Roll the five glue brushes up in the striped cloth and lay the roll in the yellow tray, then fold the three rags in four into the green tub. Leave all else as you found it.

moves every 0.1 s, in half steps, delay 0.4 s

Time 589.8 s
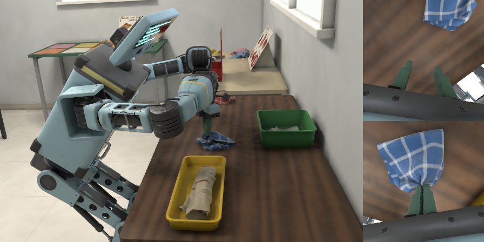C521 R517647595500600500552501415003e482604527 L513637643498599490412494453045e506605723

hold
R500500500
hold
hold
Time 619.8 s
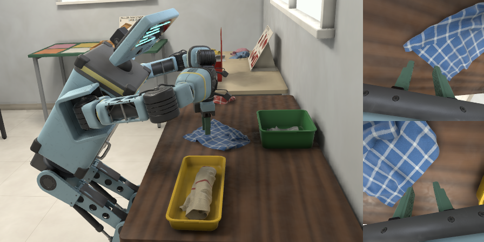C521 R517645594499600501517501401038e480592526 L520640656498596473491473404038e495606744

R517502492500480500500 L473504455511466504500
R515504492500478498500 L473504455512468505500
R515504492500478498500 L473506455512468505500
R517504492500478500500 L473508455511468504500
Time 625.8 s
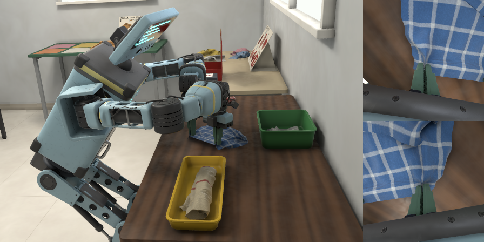C521 R527656593498600502571503429002e483602529 L502655619501600498565498424002e509601697

R509442510502512501500 L523442519498508499500e493474522
R509442510502512501500 L524444521496508499500e490464527
R506442509502514501500 L523442519495512497500e491472523
R504444509502518501500 L523442519498516499500e493482516
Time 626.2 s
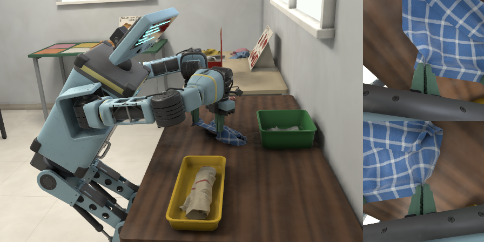C521 R529643595496600505563506423002e484597532 L506642623503600496562495422002e508595702

R502446508502520501500 L523444517500520500500e493478512
R502442508502520501500 L523442517498520499500e492476510
R500442508502520501500 L521444520498520499500
R498444509502520501500 L523444519498522499500
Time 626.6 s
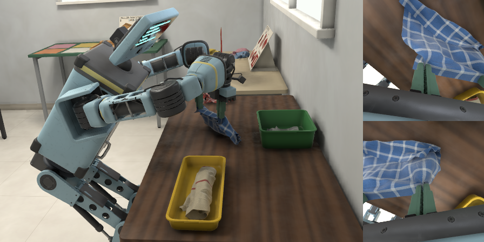C521 R531630597495600507555508417002e484590535 L511630627504600493555492417002e507590707

R494444508502520501500 L521444518498522499500
R492444508502522500500 L517442519498520499500
R488442511502522500500 L513440520500522500500
R484442512502522501500e489464513 L510442518500522500500e487466505
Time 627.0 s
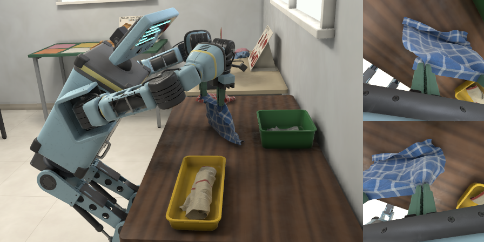C521 R531618599495599510542511410002e484584538 L516617631504599491542490410002e505585710

R480442513500524502500 L508444517498522500500e481460509
R477444514500524500500 L502444518498522499500e483466508
R470446513502524500500 L498446519498524500500e488476503
R464448513502524500500 L493450516500526500500
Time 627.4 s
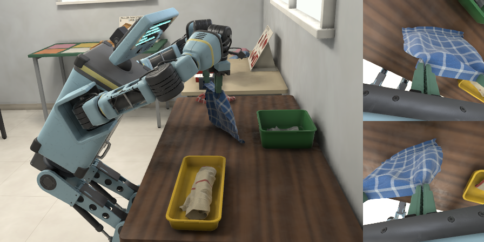C521 R529605601497599512526512404002e483578540 L519605635502599489526489404002e504582711

R458456512502522501500 L485458514500524500500
R449466510500520502500 L474464512500520500500
R443476509500518500500 L465474510500516500500
R440484508500516500500 L461484507500516500500
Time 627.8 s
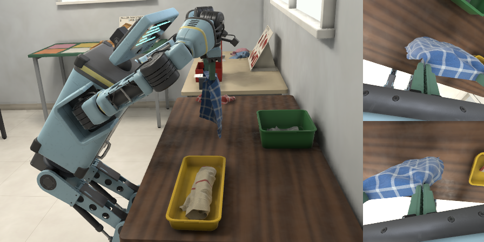C521 R523593604499599513509513401002e479570542 L520593639500599487509487401002e500574712

R450492506500512500500e477484483 L466492504500512500500
R464496502500508502500 L476496504500508500500
R482498500499504502500 L488498503
L496498501500502502500
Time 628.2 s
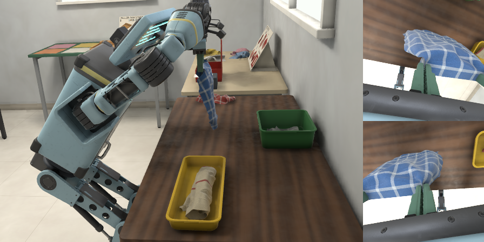C521 R512587606501599514494514401002e475565540 L514586641499599487494487401002e499572713

hold
R502500500500500500500
hold
hold
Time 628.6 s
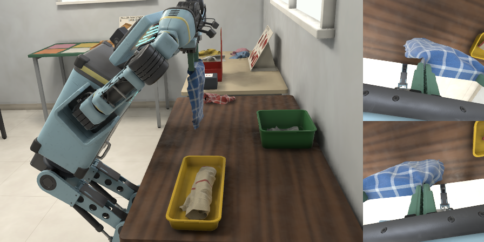C521 R505586607501599513489513402002e472563537 L509585642498599487489487402002e498571714

hold
hold
hold
hold
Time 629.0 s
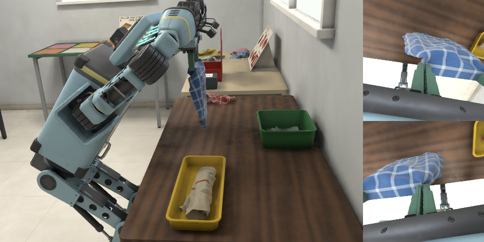C521 R505586607501599513489514402002e472563538 L509585642497599487489487402002e498571714

hold
hold
hold
hold
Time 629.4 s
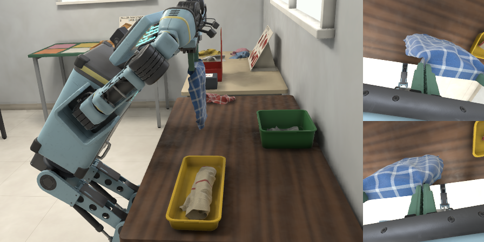C521 R505586607501599513489514402002e472563538 L509585642497599487489487402002e498571714

hold
hold
hold
hold
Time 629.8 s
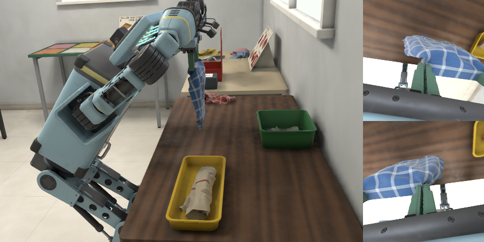C521 R505586607501599513489514402002e472563538 L509585642497599487489487402002e498571714

hold
hold
hold
hold
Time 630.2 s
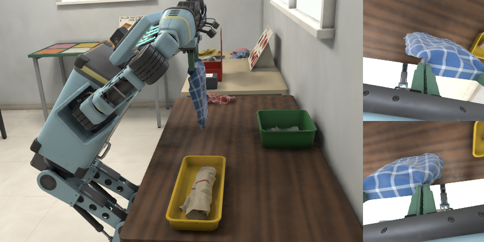C521 R505586607501599513489514402002e472563538 L509585642497599487489487402002e498571714

hold
hold
hold
hold
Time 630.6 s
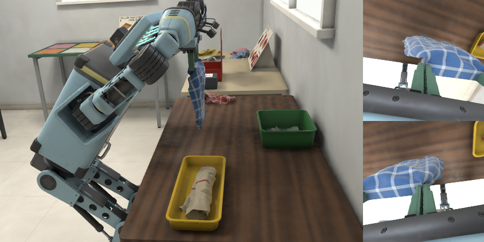C521 R505586607501599513489514402002e472563538 L509585642497599487489487402002e498571714

hold
hold
hold
hold
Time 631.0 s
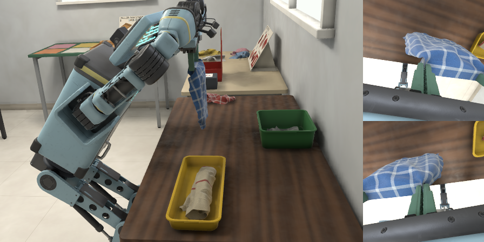C521 R505586607501599513489514402002e472563538 L509585642497599487489487402002e498571714

hold
hold
hold
hold
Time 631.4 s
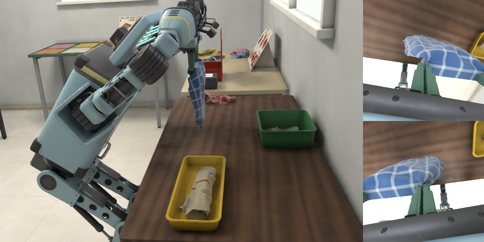C521 R505586607501599513489514402002e472563538 L509585642497599487489487402002e498571714

hold
hold
hold
hold
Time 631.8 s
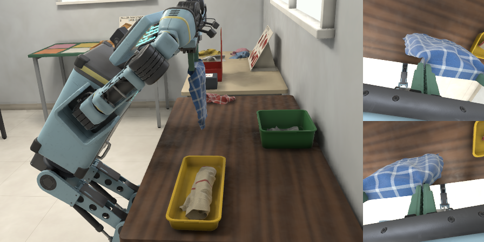C521 R505586607501599513489514402002e472563538 L509585642497599487489487402002e498571714

hold
hold
hold
hold
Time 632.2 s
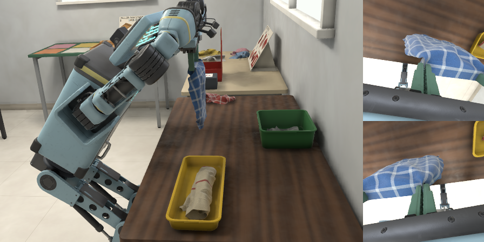C521 R505586607501599513489514402002e472563538 L509585642497599487489487402002e498571714

hold
hold
hold
hold
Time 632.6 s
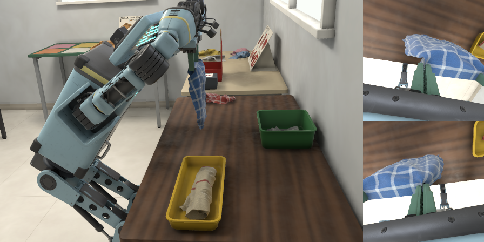C521 R505586607501599513489514402002e472563538 L509585642497599487489487402002e498571714

R496512499 L496512501
R492524500 L492524502501500498500
R490538500 L490540502
R488548503498500500500 L491550504501500498500
R494556501 L497556503e507522519
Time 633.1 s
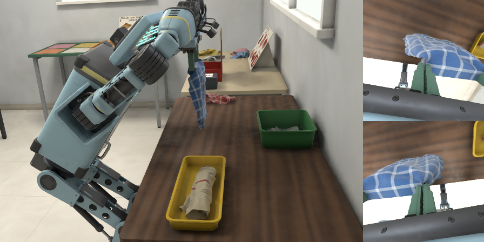C521 R505586607501599513489514402002e472563538 L509585642497599487489487402002e498571714

R502556500 L502556501
R516552496 L516554498
R528548495 L528548497
R540542495e511516502 L538542497
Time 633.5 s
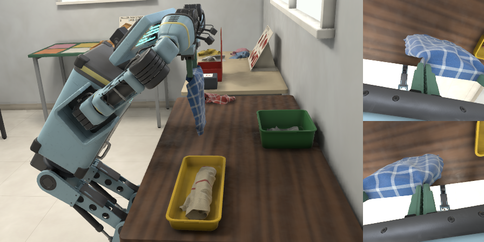C521 R503593607502599513489513401002e472566535 L507593642499599488489488401002e499575717

R544538494e511516504 L544538496
R546534493 L546534495502502500500
R546534493 L546534495
R548534493 L546534495
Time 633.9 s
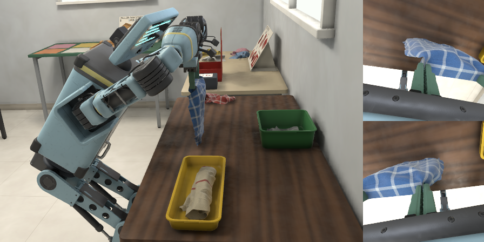C521 R506605607501599513489513401002e475571533 L510604642499599488489488401002e501581719

R548534495 L547534497
R548534495 L547534497
R546534493 L546534495e506514490
R546534493 L548534495e505512488
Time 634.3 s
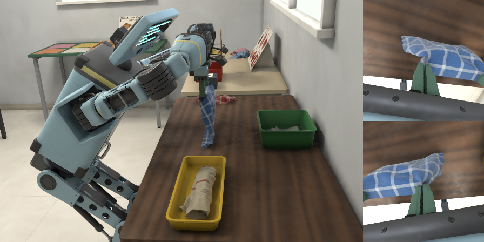C521 R516613606501599513489513401002e478576534 L520612641498599488488488401002e504586717

R546534493 L546536495
R546536493 L546536495
R548536493 L546534495
R548534493 L547536497
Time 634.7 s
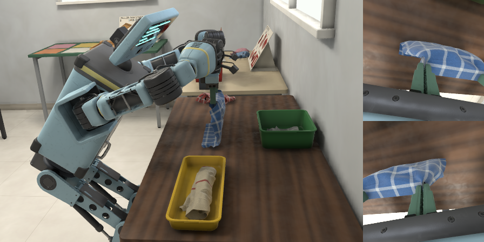C521 R526620605501599513489513401002e482580536 L530619640498599488488488401002e505590715

R546534493e513514520 L547536497
R546536493 L546536495
R545534491500502498500 L544534496
R537528493 L536528498
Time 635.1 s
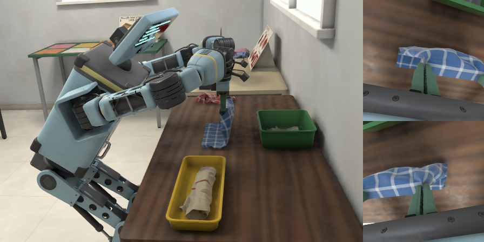C521 R535628604501599513489513401002e485585539 L539627638498599488488488401002e507594712

R526520496 L527520500
R514510497 L515508501
hold
hold
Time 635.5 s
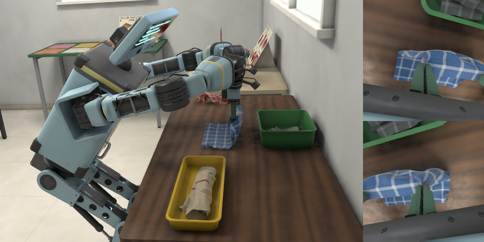C521 R545635603501599513489513401002e488589544 L549635637498599488488488401002e508598707

hold
hold
hold
R492500500498500500500 L493500504502500500500
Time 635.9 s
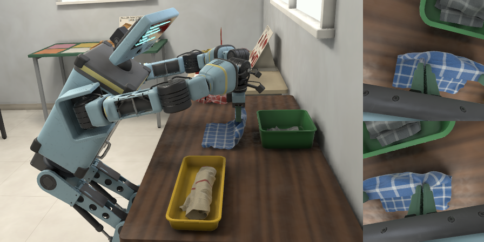C521 R548638602502599513489513402002e489591545 L552637637499599488488488401002e509599705

R482502504 L483502508
R473502508496500501500 L474504512504500499500e496496526
R465504510496500501500e494490491 L466506514e496494526
R462506511494500501500 L462506515504498501500
R461506509 L460506514
R463514507496502501500 L462512513504500501500
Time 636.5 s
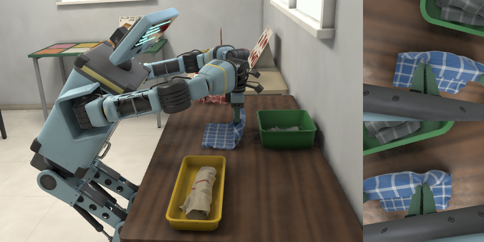C521 R547638603501599512489512401002e489591545 L551638637499599488488488401002e509600707

R463516507 L463516511
R464520504 L465520508
R466522504 L465522508
R466524502 L466524506
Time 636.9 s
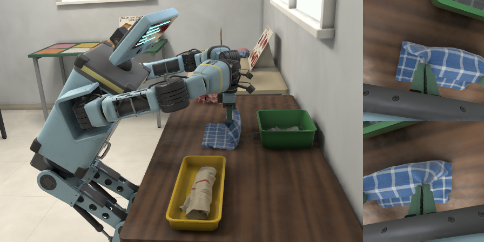C521 R539640605501600509489509401002e488590542 L543639640499600491489490401002e508600713

R466524502 L466524506
R467524502 L468526505
R467526502e496500491 L468526505500500500500
R471530501 L470528505
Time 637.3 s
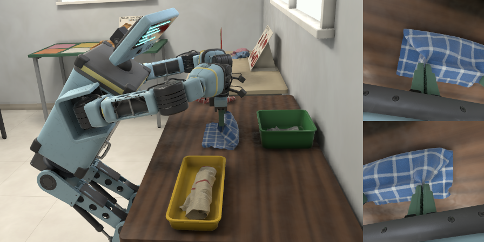C521 R531644607501600509488509401002e486591539 L535644642499600492489492401002e507602717

R471530501 L473530506
R474532502 L475532506
R476530502 L477530506
R482526500 L482528504
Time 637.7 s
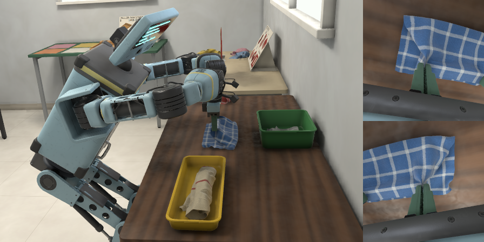C521 R524650608501600509488509401002e485593536 L528649642499600492489491401002e506605721

R487520499 L490520502e499502504
R495512497 L497510503
R500504498 L499502502
hold
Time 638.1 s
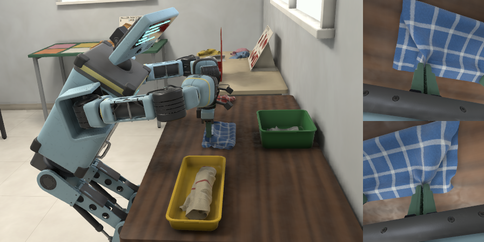C521 R519656608501600509488509401002e485595534 L523656643499600491489491401002e505608723

hold
hold
R501500494498500500533 L501500506502500500533
R500500490 L502500510
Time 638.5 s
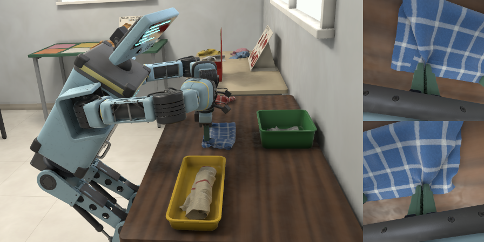C521 R517659608501600509488509401002e485597534 L521659643499600491489491401002e505609724

R500500490 L502500510500500500500
R500500490 L500500508
R498500490 L500500508
R498498492 L502498508
R499488494 L501488506
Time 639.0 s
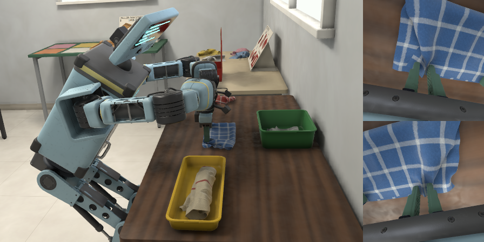C521 R517659607501600508488508401022e485597533 L522659644499600492489492401024e505609725

R499474496 L501474504
R499458496e494476499 L501458504
R501448496e491468498 L501448504
R501444496 L499444504
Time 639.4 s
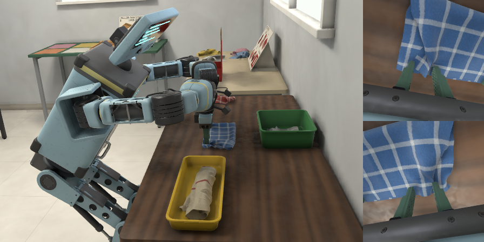C521 R517659605501600508488508401035e484597531 L522659646499600492489492401035e504609726

R499446496 L501446504
R500468498 L501468504
L500488500
hold
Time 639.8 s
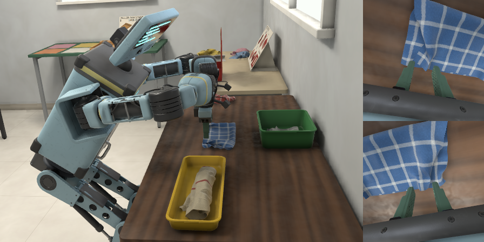C521 R517651604501600508488508401035e483592531 L522651647499600492489492401035e504606727

hold
hold
hold
R498502500
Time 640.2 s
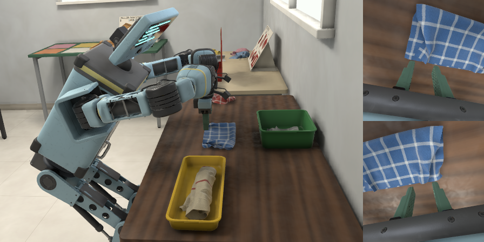C521 R517644604501600508488508401035e482589531 L522643648499600492489492401035e504602727

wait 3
B504501500
B516504500
B531507500
B544510500
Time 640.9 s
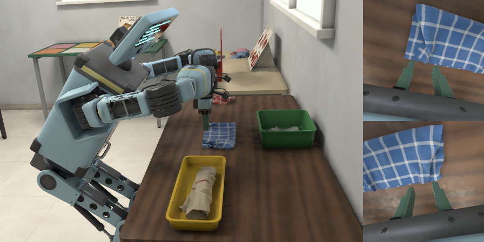C521 R517644604501600508488508401035e482589531 L522643648499600492489492401035e504602727

B550512499
B547511499
B538509500
B523506500
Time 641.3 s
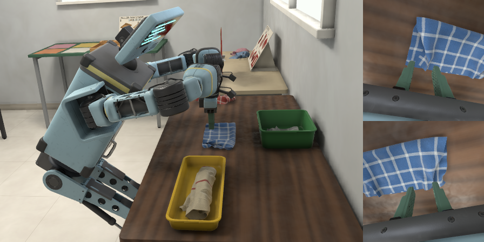C521 R525644605501600508488508401035e488589531 L530643649499600492489492401035e510602727

hold
hold
hold
hold
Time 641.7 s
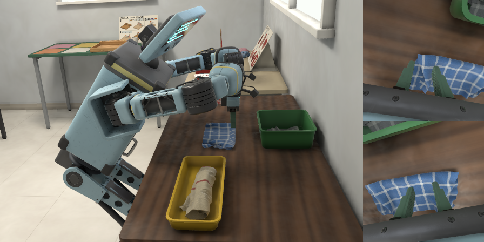C521 R545644607501600508488508401035e508589534 L551644651499600492489492401035e531602730

hold
hold
hold
hold
